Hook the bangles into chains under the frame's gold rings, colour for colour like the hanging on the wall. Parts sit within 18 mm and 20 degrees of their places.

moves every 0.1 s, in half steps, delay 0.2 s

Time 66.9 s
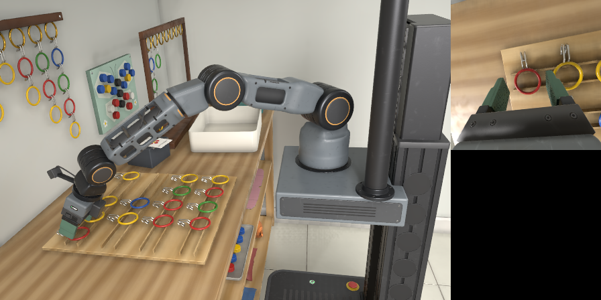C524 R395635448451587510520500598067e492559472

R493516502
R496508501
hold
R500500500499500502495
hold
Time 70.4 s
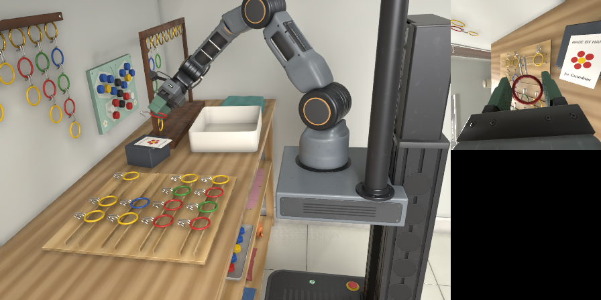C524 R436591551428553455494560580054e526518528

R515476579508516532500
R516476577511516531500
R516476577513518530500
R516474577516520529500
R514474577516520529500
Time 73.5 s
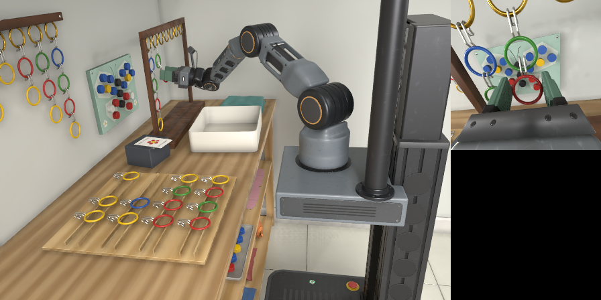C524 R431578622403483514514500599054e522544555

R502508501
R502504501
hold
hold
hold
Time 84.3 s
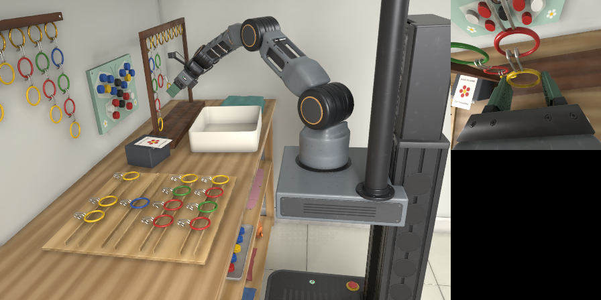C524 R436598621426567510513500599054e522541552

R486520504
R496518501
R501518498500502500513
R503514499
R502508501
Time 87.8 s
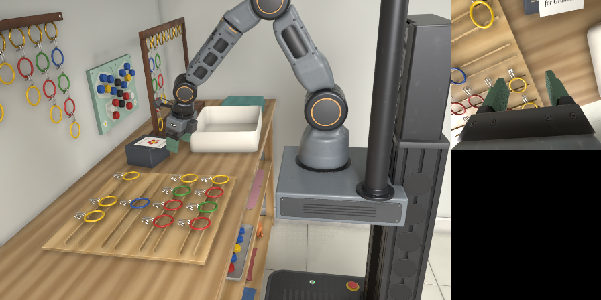C524 R453616521475595521540490591067e528511502

R502508395504490512500
R502510395502488511500
R500510394498488512500
R500512394496488513500
R500516394494488513500
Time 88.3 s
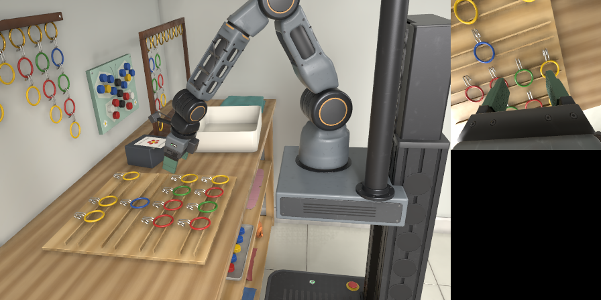C524 R454618492464590522532490594067e529511491

R497520396492488510500
R494526401493488508500
R490532416494492506500
R488536437494496504500
R486534466
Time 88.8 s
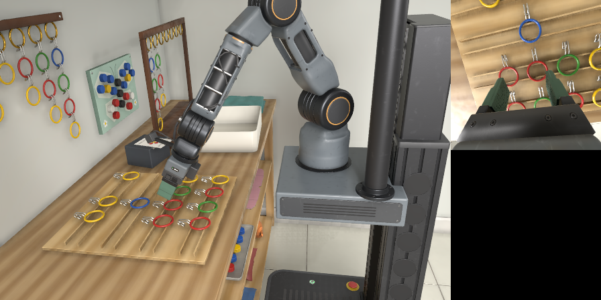C524 R453623463452587513522497598067e524516480

R488526485
R493514496498500499500
R498504499
hold
hold
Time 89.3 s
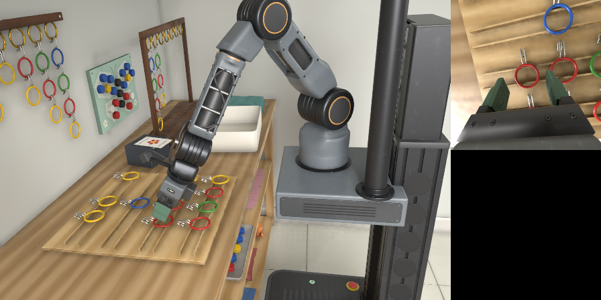C524 R450630456451587510521500598067e520520476

hold
R492512504
R486526504
R484532505
R484528503500500500495
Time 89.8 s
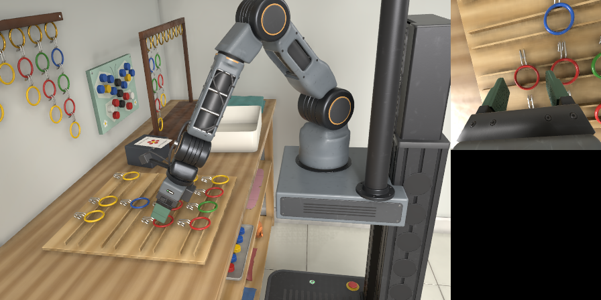C524 R448634457451587510521500598067e518522475

R489522502
R493516502
R496508501
R497502501500500500495
hold
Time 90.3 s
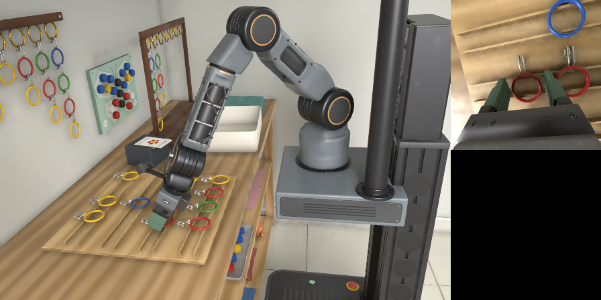C524 R446638457451587510521500598062e513526474

R500500500500500500495
hold
R500500500500500500495
R500496500
R499478502
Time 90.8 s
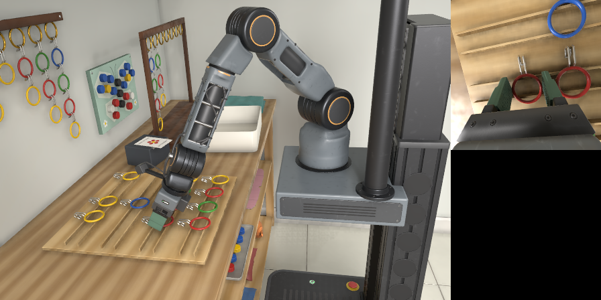C524 R445638457451587510521500598054e513526474

R498454506
R498430518
R499414534
R502412551498498499500
R503416566
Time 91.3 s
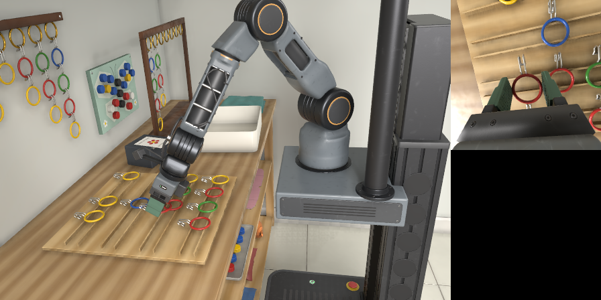C524 R446622463451587510520500598054e521517480

R506424576498498499500
R507430580497500501500
R507436587
R507442591499500502500
R508448594499500504500
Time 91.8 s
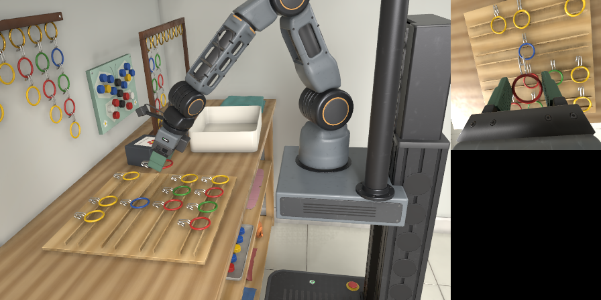C524 R447604482451587507520503598054e537508493

R510452596499502504500
R512452597500502506500
R513454597501502509500
R515454598502502511500
R517454599504504512500
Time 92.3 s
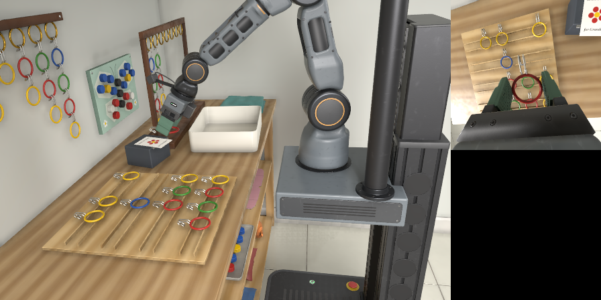C524 R451590509447585506520505598054e550504500

R519454599506504515500
R518456601506504515500
R514456602506506513500
R512456601506506513500
R506458601506504515500
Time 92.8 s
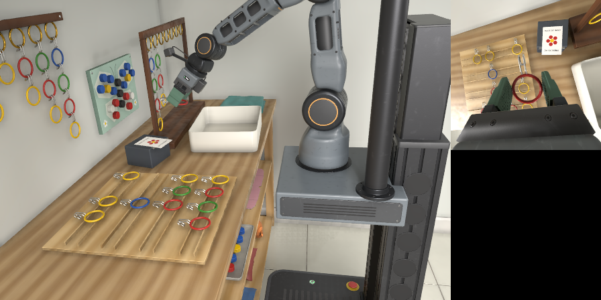C524 R456576538436576512523505597054e558503501

R500460601503504516500
R491460602502502518500
R485460600501500522500
R479464600499500523500
R472466600498498525500
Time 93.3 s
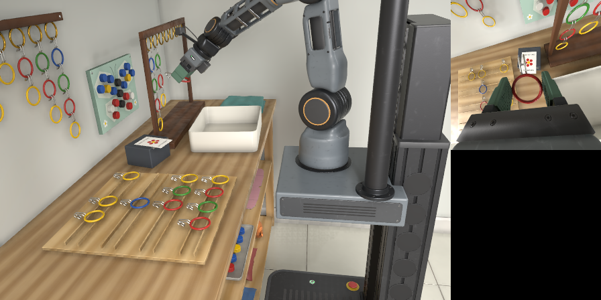C524 R455566563425565513524507597054e554504506

R468468601501496528500
R468468601503496528500
R470470602502496530500
R474474603504498533500
R479476605507498536500
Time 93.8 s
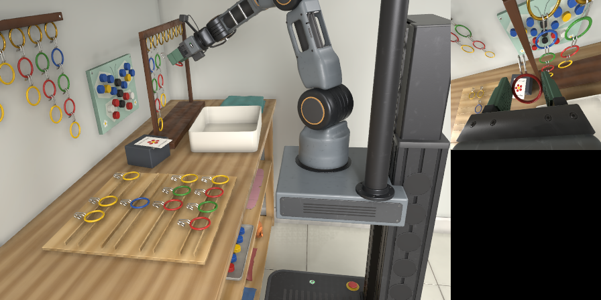C524 R446556594409541510517513598054e543510523

R482478604511498537500
R487482601511500535500
R492484599511502535500
R496488592514502534500
R498494586514504534500
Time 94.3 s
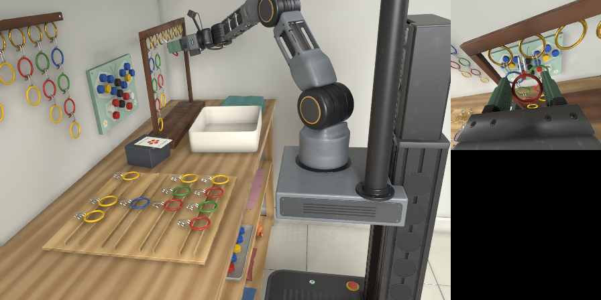C524 R443550622401508512512508599054e535523544

R496498575513504530500
R493500559511504525500
R487502538507502517500
R483502520505502510500
R487502508
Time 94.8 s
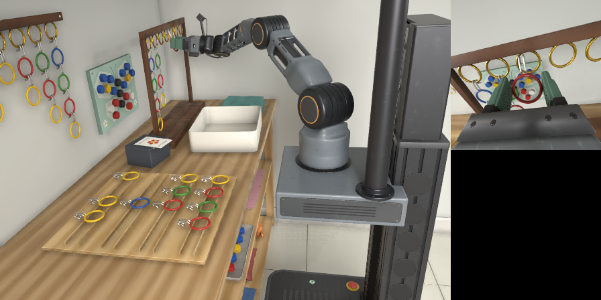C524 R442550638402485514514501599054e530541558

hold
hold
hold
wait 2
R492508497
R482516498
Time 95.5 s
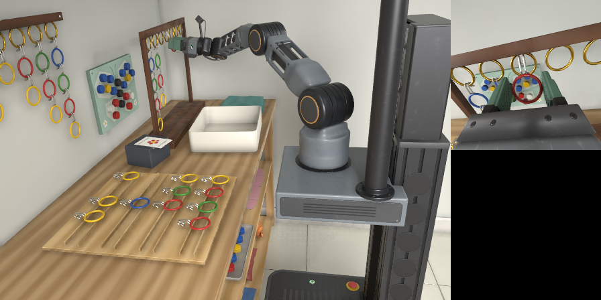C524 R440550639403483514514500599054e529543559

R475524500
R472526501
R478524503
R487522502
R496520501
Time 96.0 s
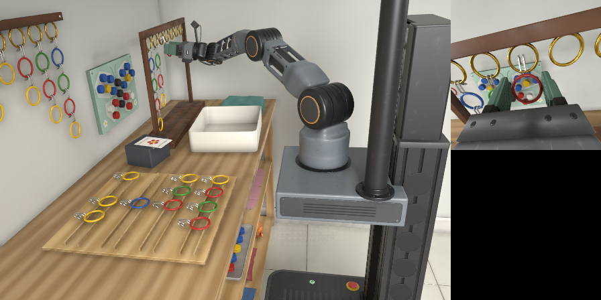C524 R434556639403483514514500599054e526549560

R502518501500500500513
R503514499
R502508501
R500504500
hold
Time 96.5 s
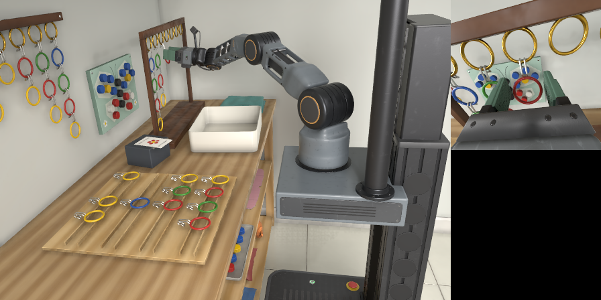C524 R434560639403483514514500599068e525551561

hold
hold
hold
hold
hold
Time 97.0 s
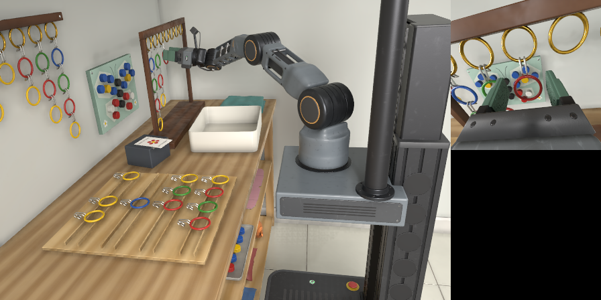C524 R434560639403483514514500599067e525551561

R525500496
R551500488
R572500469499500491500
R577506446496498482500
R566512419491498476500
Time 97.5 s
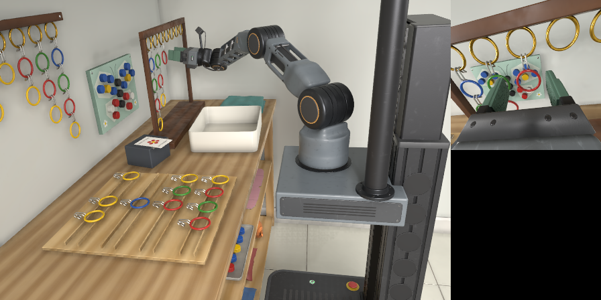C524 R443561636402485515515501599067e531541558

R545518399489496471500
R521522389488494466500
R503524385487494464500
R488526386487494464500
R479524387487496464500
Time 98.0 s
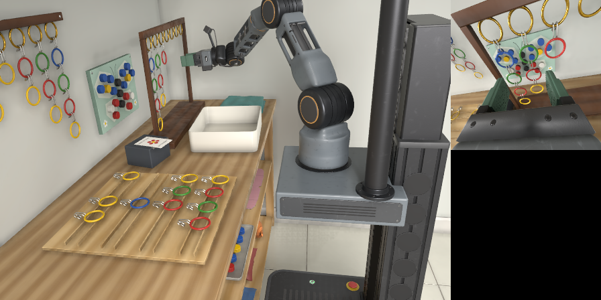C524 R454566610402514512513507599067e540518539

R472524389489496463500
R467524392491496463500
R464524395493498466500
R463526397494498468500
R461530398495498471500
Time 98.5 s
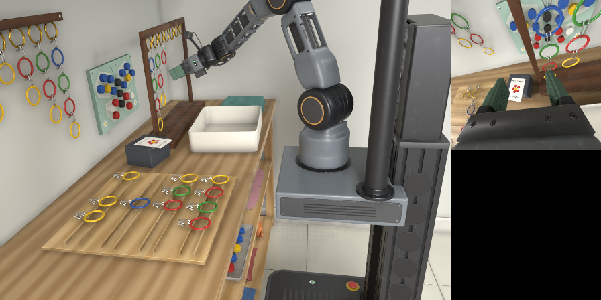C524 R446573580412546507514512598067e541510522

R460534400495498471500
R459538402494496473500
R461538402496496475500
R463542403497498478500
R464544401496498480500
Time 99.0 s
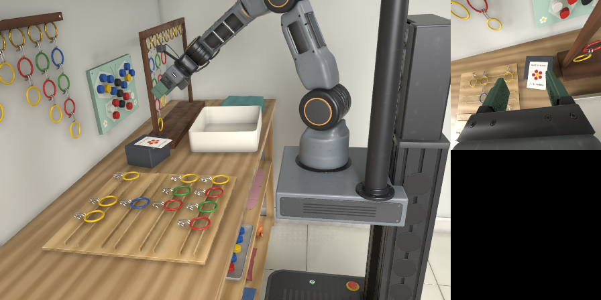C524 R435582552427568503515512598067e537509514

R463546403498496482500
R462550407498496482500
R459552410498498482500
R458556412498498482500
R460558413501500485500
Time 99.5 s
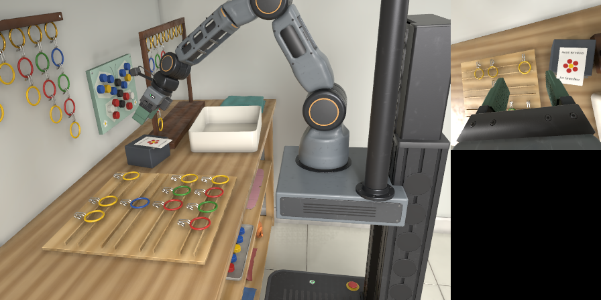C524 R424596526441580501515510598067e525513508

R462558413502502488500
R464558414503502491500
R464562414505502491500
R464564414506502494500
R466564419507504498500
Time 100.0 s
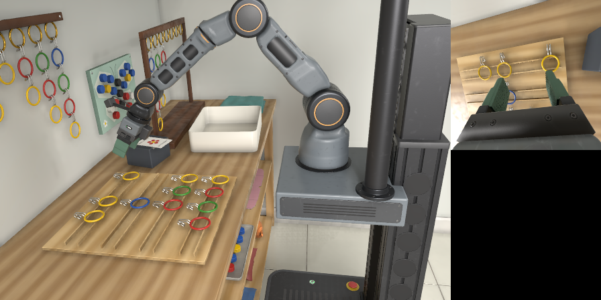C524 R413614500451587505518504598067e510523500

R470560433
R474556447504502501500
R481544468
R488530485
R494514498
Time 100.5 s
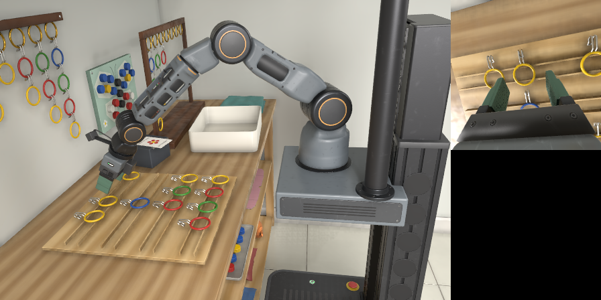C524 R406628486451587510520500598067e499536491

R498504499
R500500500
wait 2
R493514502
R486530504
R484536505
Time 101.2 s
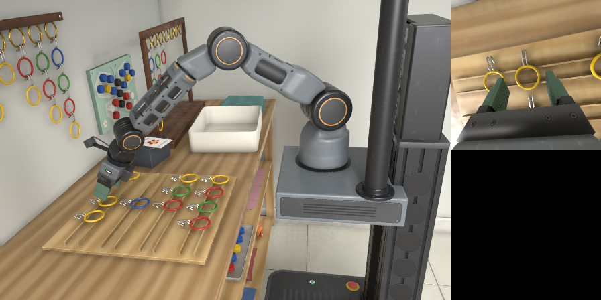C524 R404631486451587510520500598067e497539490

R486530504502502501495
R490520503
R493514502
R496508501500500500495
R498504499
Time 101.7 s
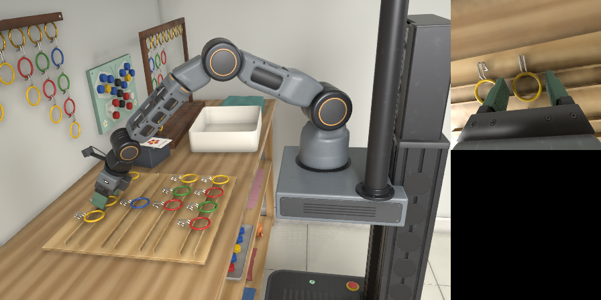C524 R401638487451587511521499598062e493545490

R500502500499500502495
hold
R499500502500498500495
hold
R500500500
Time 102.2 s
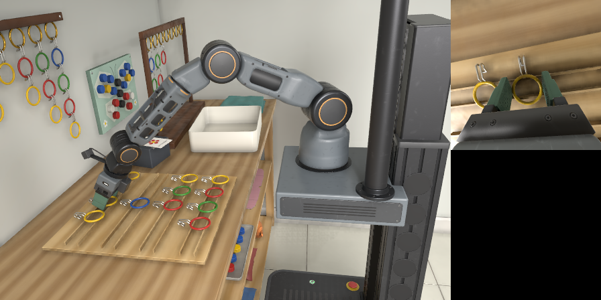C524 R401639486450586511521500598055e493545490

R500496500
R500478500
R501452504
R508428515498500499500
R513412530496498499500
